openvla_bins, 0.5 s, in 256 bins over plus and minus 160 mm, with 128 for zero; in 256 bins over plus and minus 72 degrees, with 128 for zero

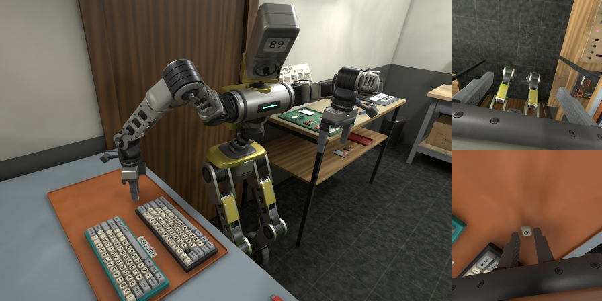R -314 146 933, -4 88 47, -15 -47 87, 25. L 343 -21 861, -4 88 47, -82 24 -52, 110. Base. Camera 619, 4 -88 -47

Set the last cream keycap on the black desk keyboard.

127 138 133 128 128 128 58 128 128 128 128 128 128 255 128 128 128
